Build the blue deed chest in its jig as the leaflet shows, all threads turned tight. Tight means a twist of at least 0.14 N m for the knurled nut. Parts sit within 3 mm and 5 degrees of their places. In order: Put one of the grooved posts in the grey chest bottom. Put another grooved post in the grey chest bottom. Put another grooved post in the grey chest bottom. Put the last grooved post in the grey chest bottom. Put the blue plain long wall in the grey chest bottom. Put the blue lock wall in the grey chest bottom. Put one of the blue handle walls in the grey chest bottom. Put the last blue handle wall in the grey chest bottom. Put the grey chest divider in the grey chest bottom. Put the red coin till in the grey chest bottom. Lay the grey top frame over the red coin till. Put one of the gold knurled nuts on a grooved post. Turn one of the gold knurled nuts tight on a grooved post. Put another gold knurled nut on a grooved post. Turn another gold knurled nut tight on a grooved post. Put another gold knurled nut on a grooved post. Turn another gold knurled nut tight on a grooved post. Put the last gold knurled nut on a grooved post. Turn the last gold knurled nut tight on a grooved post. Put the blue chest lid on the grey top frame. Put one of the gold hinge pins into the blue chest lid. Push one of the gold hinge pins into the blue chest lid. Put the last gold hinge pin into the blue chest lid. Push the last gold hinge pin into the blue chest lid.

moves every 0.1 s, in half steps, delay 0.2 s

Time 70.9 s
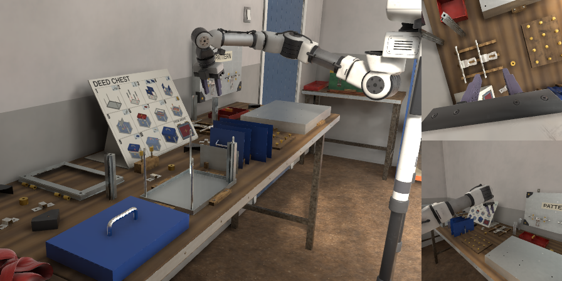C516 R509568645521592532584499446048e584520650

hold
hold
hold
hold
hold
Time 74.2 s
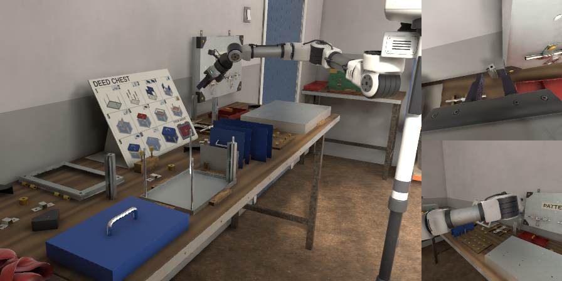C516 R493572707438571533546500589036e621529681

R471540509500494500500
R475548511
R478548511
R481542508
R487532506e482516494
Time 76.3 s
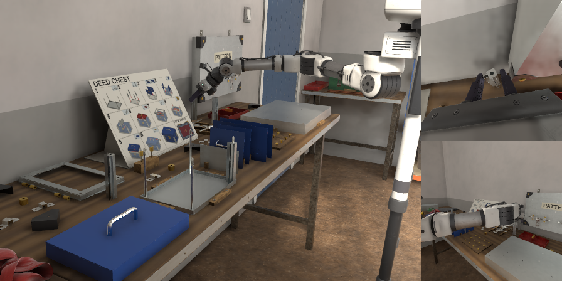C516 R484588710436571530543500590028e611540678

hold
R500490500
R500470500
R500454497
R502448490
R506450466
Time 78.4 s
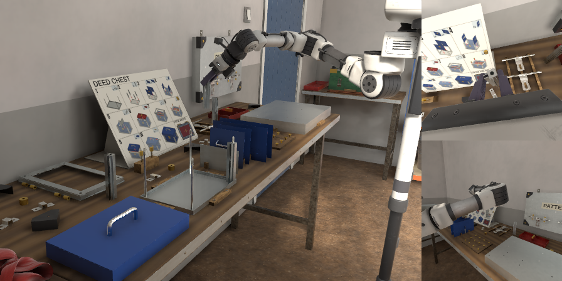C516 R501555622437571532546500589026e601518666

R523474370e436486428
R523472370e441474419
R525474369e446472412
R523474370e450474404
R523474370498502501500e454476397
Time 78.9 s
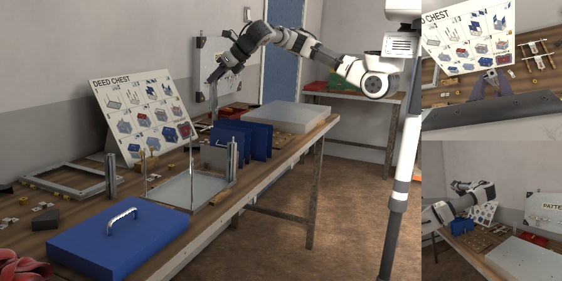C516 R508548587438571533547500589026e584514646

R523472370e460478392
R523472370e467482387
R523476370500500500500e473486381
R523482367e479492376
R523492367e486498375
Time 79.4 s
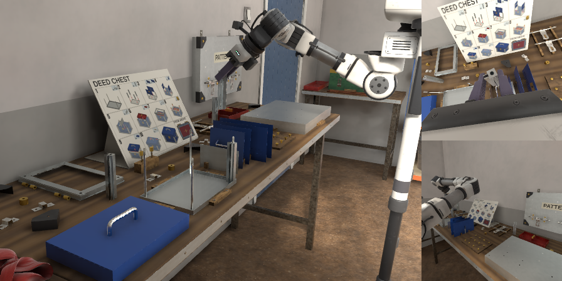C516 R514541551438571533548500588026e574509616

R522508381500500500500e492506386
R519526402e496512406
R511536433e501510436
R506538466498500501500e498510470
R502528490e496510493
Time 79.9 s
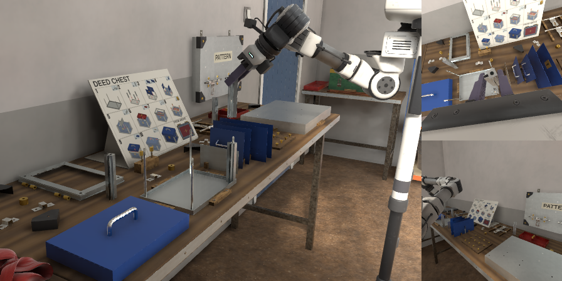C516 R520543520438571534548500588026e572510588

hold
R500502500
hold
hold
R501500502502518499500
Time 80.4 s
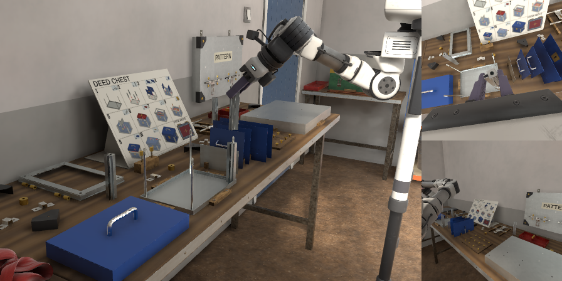C516 R521548518438571533548501588026e571512588

R501502502503534500500
R503504500503536500500
R503504500501532502500e511500457
R501502502500520500500
hold
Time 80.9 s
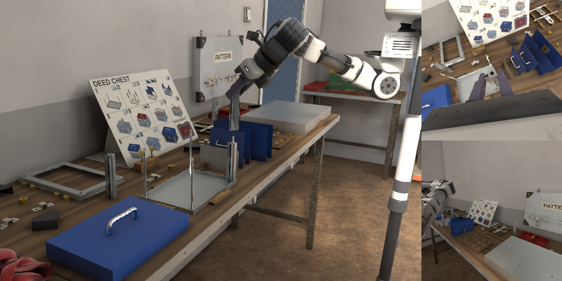C516 R521548518449571549568500573026e573513577

R500500500500500500500
hold
R497500503
R484500509
R467502517
R448504528
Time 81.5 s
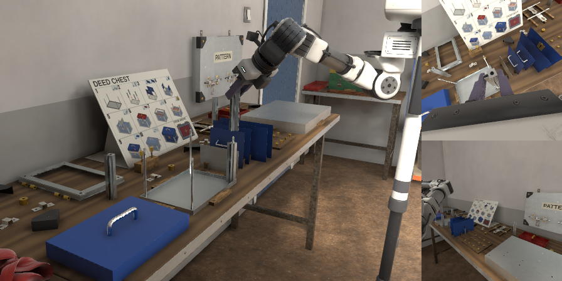C516 R521548518450570550570500571026e573513577

R436504536e494504518
R429504540e495504515
R427502541e495506512
R430502538e497508508
R435502535
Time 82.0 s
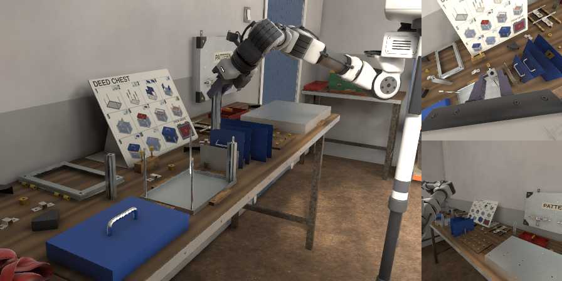C516 R505549527450571550571499571026e571515580

R451502526
R467502517
R484500509
hold
hold
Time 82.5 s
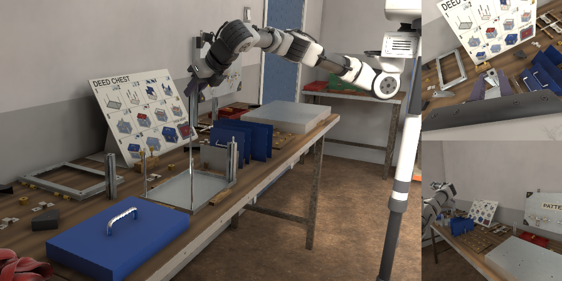C516 R491550534450571550570500571026e570518580

R500500500
hold
R502502499
R502504496501498502500
R502508496504498502500
R500508497504500502500
R500508497
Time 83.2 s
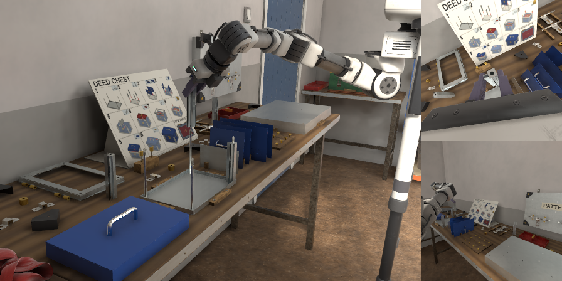C516 R491551534449570550570500572026e570518580

R502510499
R500510500
R500510500
R500510500
R502510499
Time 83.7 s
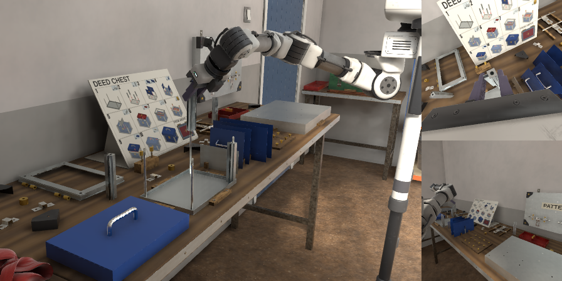C516 R491553533449569551570499571026e570519580

R502508499
R500508497
R499510498
R500510497
R502510499
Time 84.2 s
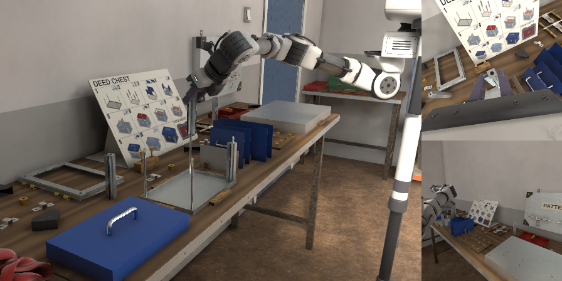C516 R491556533449569551570499571026e569521580

R502510499
R500508500
R499504498
hold
hold
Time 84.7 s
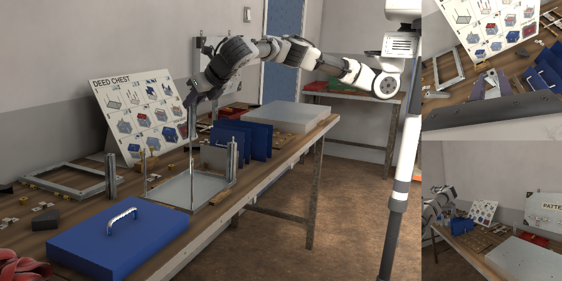C516 R491559533449569551570499571026e569522580

R500524503497500500500
R498550504493500498500e493512516
R498578504493500498500
R498592501
R500594500499500498500
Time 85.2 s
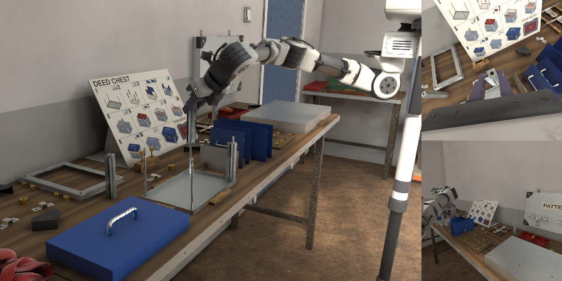C516 R491566534449571550570500571026e568525583

R500580500
R500556500
R501536502501500502500
R501516502
R500504500
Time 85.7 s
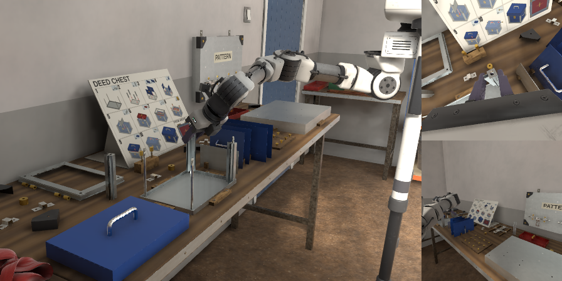C516 R491587534450571549570501571026e565535583

hold
hold
R500500500
hold
hold
hold
R500500500500500500510
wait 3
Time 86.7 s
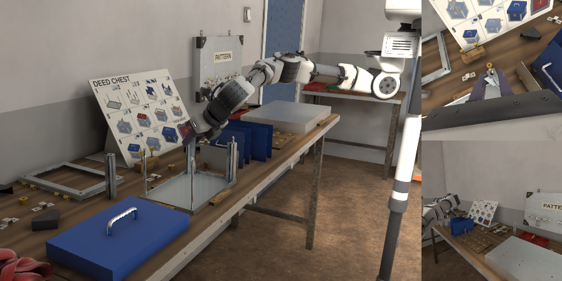C516 R491587534449571549570501571026e565535583

hold
hold
R500494500
R500480500
R500460500
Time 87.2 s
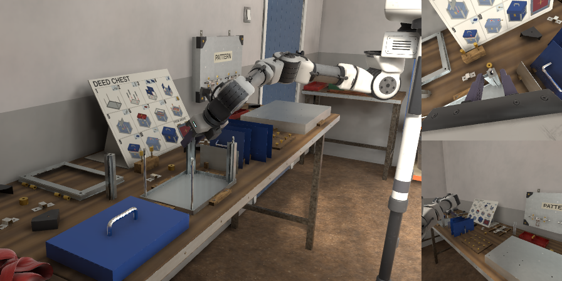C516 R491587534449571549570501571036e565535583

R500442500
R500438500
R500452500499496498500
R502468496495488491500
R508476491489476483500e501476538
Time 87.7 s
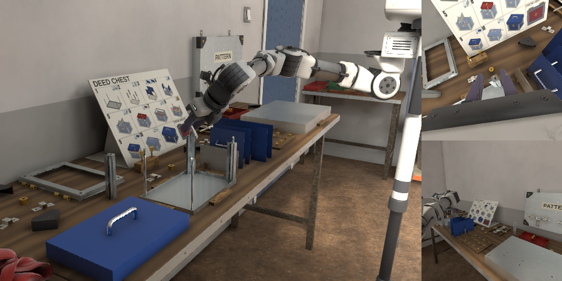C516 R491574534449571548569501572036e566529584

R515478484481462474500e499476554
R521480482477448464500e496488564
R523480481478444458500e497498552
R523484483485450460500
R518488487490458467500
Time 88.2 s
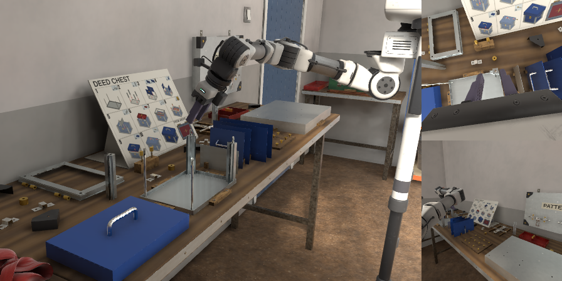C516 R495568530459589517537500593036e566525597

R513492491495470475500
R509496495497482484500
hold
hold
hold
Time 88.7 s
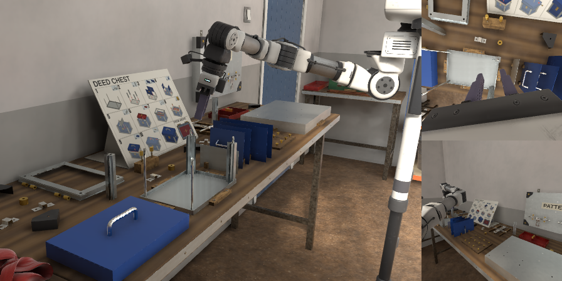C516 R499566527475597504513500599036e566527597

hold
B500501500
B502504500
B504510500
B507517500
B510523500
B512527500
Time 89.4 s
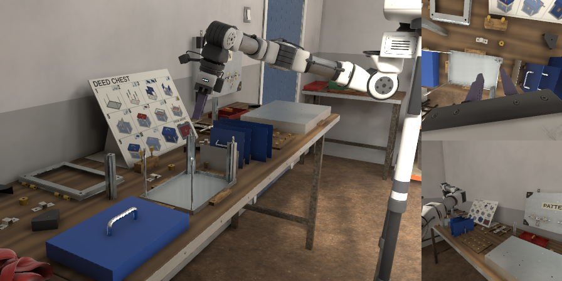C516 R495565525475597504514500599036e562527595

B513531500
R500500500 B515535499
B516538499
B517540500
B518541500
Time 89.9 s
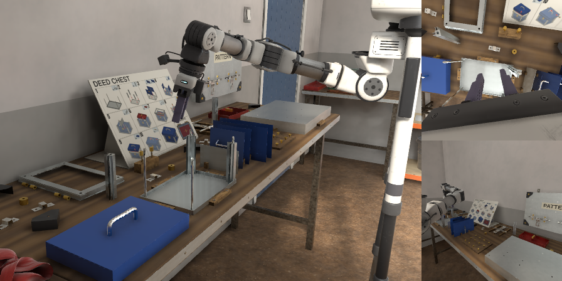C516 R480565513475597504514500599036e547527583

B518542500
B517541500
B516539500
B516536500
B514533499
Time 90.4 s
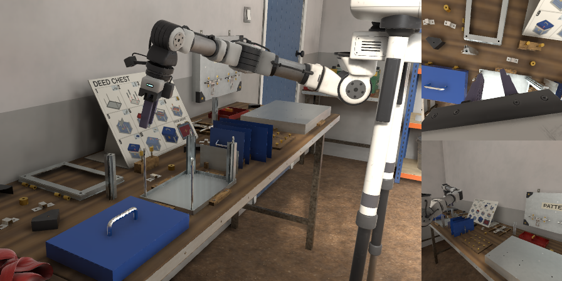C516 R461566498475597504514499599036e528527568

B512529499
B510525500
B508519500
B506513500
B504507500
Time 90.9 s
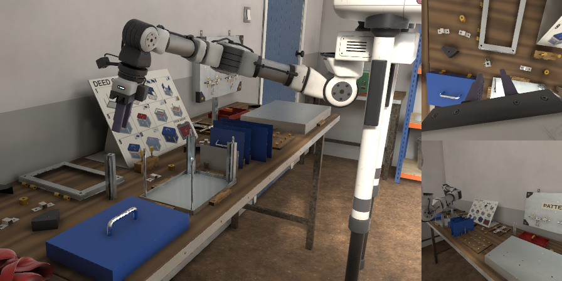C516 R448566488475597504514499599036e516527558

hold
hold
hold
hold
hold
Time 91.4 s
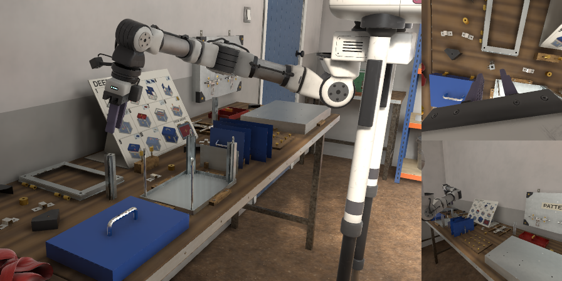C516 R447565488475597504514500599036e514527557

R497518497500502500512
R496536493500504500500
R494556492497504500500
R492566497
R490566501
R492558499e496524501
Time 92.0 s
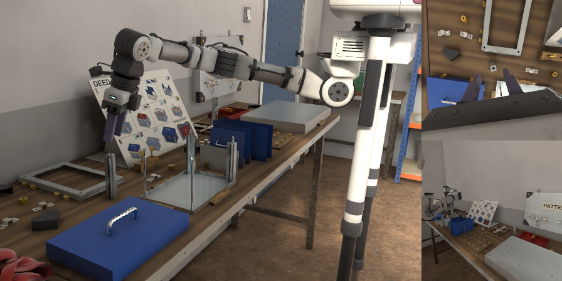C516 R445575486475597504516501599048e513533557

R493550501e498518504
R496540501
R496534501
R497524500
R498512501
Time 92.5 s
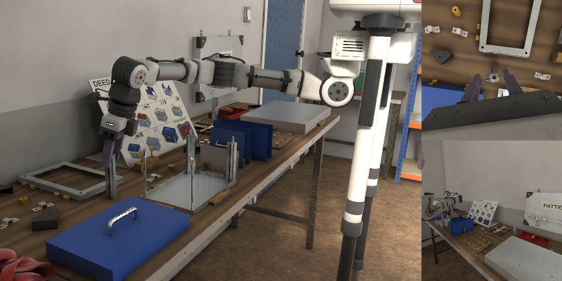C516 R443589487475597504516501599048e512539558

R500504500
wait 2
R500500500500500500460
R500500500500500500460
R500500500500500500460
hold
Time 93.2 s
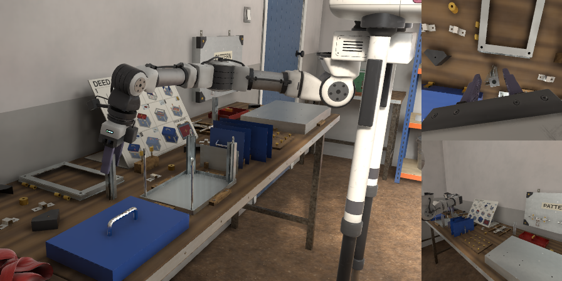C516 R443591487475597504516501599048e512540558

R500500500500500500460
R500500500500500500470
hold
hold
R500490500
R500472500
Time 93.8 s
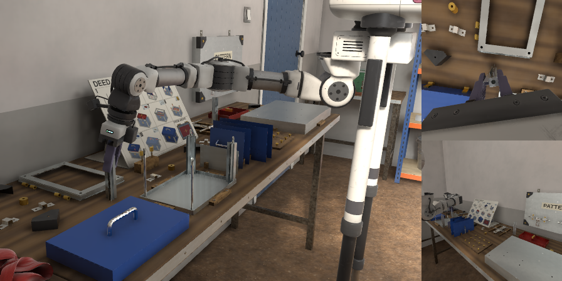C516 R443591487475597504516501599025e512540558

R500450500
R500434500
R502414499500502500500e508454488
R504394499500506500500e512442480
R513382497501514502500e514436470
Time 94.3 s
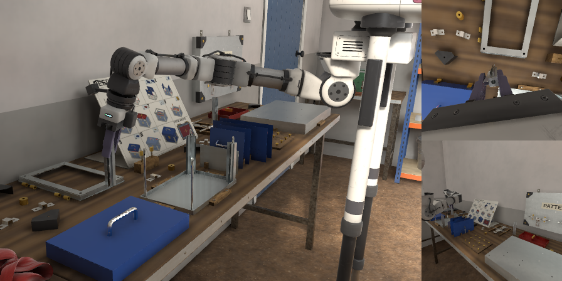C516 R443577487475597503517501599025e513533556

R523382493501524502500e517438464
R536394490500540500500e519444460
R551416486500556500500e519454458
R563444481500568500500e517466462
R570470477500576500500e513480466
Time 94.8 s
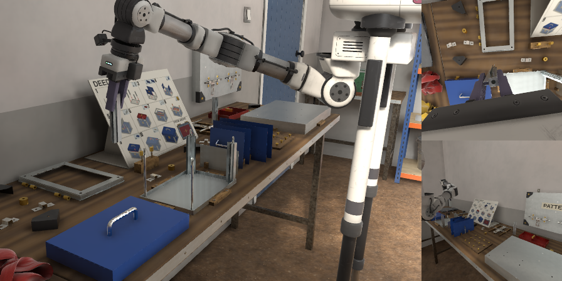C516 R451548484477597511546501589025e517517547

R574494479500580500500e508492472
R576510478500580500500e503504479
R576518478500580500500e503500482
R576520475499580498500e507488486
R576522475499580498500e509484492
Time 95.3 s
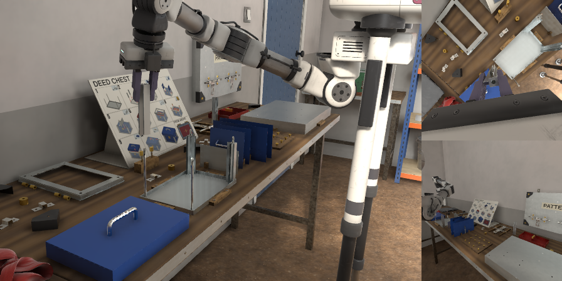C516 R471546478490597524593501535025e519515540

R576522475499580498500e505492493
R569520476500574500500e500500497
R560518478500564500500e498504501
R545514482499550498500e498504504
R531508490499534498500
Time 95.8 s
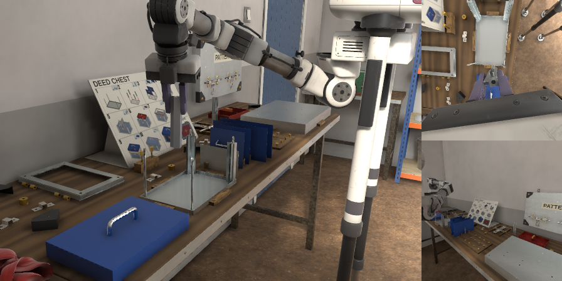C516 R490551472507597525595501467025e520513539

R518504493499520498500
R507502496
R502500499500502500500
hold
hold
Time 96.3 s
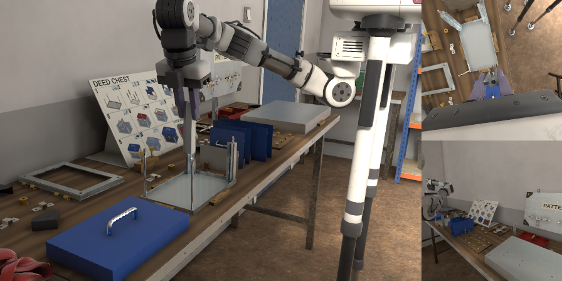C516 R495553470513597523587500451025e520514540

R501502502
R503506503497500500500
R505508503496500498500
R505508503496500498500
R504510502496498498500
R501510502
R500510500
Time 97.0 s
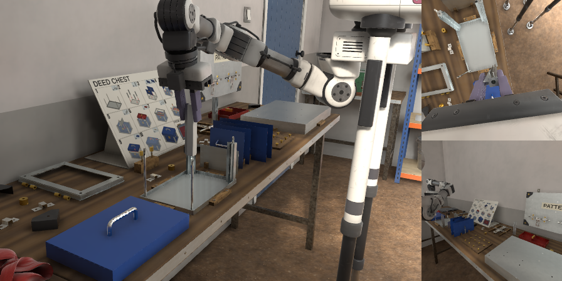C516 R496554471513597520587498452025e519515543

R500510500
R500510500
R498510501
R498508501
R500508503
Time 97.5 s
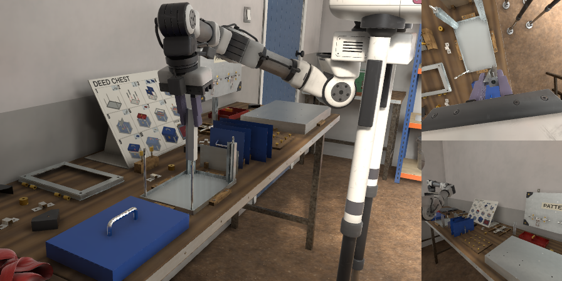C516 R496557471513597520588498452025e518516544

R500508503
R500510503
R500512500
R500512500
R501510502
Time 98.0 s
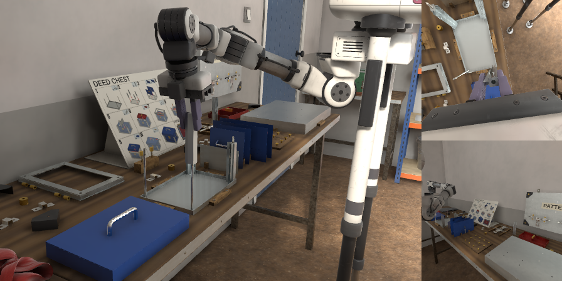C516 R496560471513597519588497452025e518518545

R500506503
hold
hold
R500522500506500500500e501502492
R500548497507500502500e497510487
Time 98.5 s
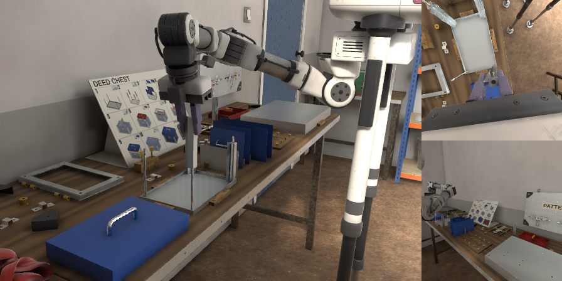C516 R496562471514597519588497452025e517518545

R500578497507500502500
R502594499504500502500
R500594500503500500500
R500580500e492534499
R500558500
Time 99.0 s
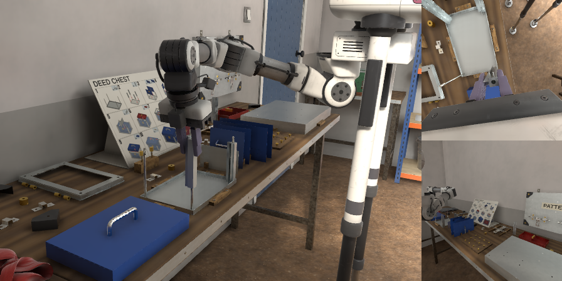C516 R496579471512597523588500452025e515527544

R502536499498500501500
R500518500
R500506500
hold
hold
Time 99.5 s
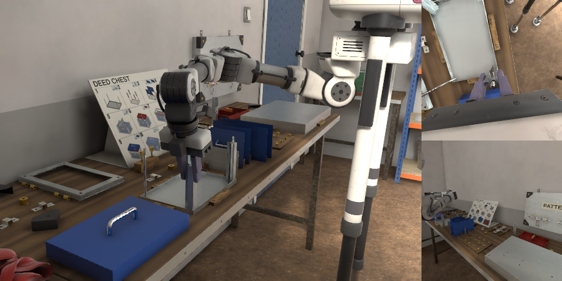C516 R496590471513596523588500452025e514531544

R500500500
hold
hold
hold
R500500500500500500523
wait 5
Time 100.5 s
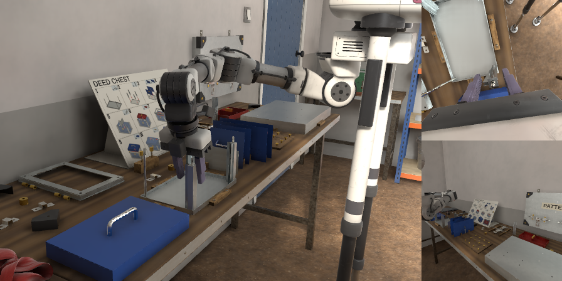C516 R496590471513596523588500452048e514531544

R500494500
R500476500
R500452500
R500428500
R502416509e511456507
R504420533498504501500e509450532
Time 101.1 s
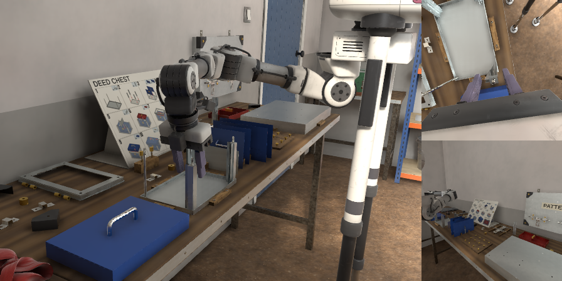C516 R496583471512597523588500452048e515527544

R506432566498508501500e506458569
R507452601497512500500e506470608
R510470623496514501500e512474631
R511486633496514501500e523482641
R510494636497514503500e531490639
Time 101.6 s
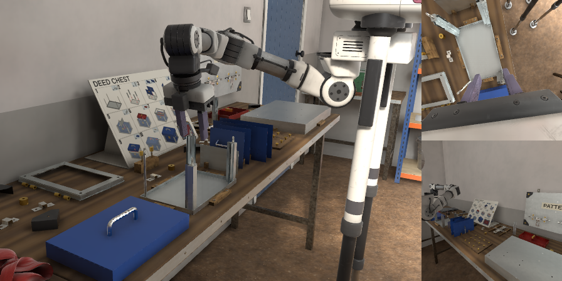C516 R498565488513597520584500446048e517516566

R512500637497514503500e542496635
R513504636497514503500e552502632
R512508637498516501500e561506624
R510506636498516501500e570508616
R510506636497514503500e578512610
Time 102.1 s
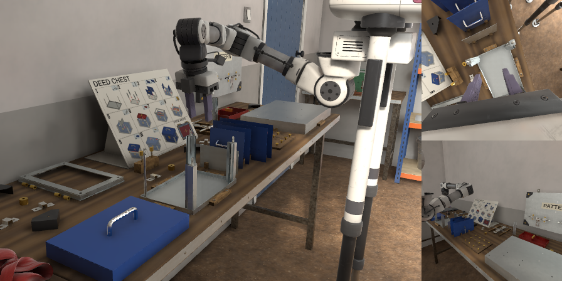C516 R501564524512598515577500436048e530515602

R510506636497514503500e584516602
R512506634497514503500e589518592
R512506634498514501500e594518583
R510504636498516501500e595520571
R510504636497516503500e603496557
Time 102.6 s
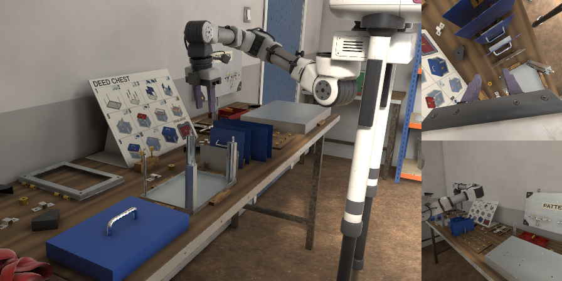C516 R503566561511599510567500426048e553519629

R510504636498514504500e604488545
R512504634500514503500e593506539
R512506634500514503500e583518532
R509506634498514504500e575520526
R511504633498514504500e567520520
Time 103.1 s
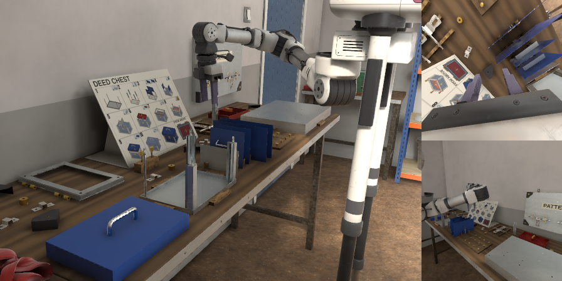C516 R506567597510599506556500417048e579522642

R512504634500516503500e562502511
R510506636500516503500e555484503
R510504636500514506500e544492502
R510504636500514506500e529506504
R509506634500514503500e515518505
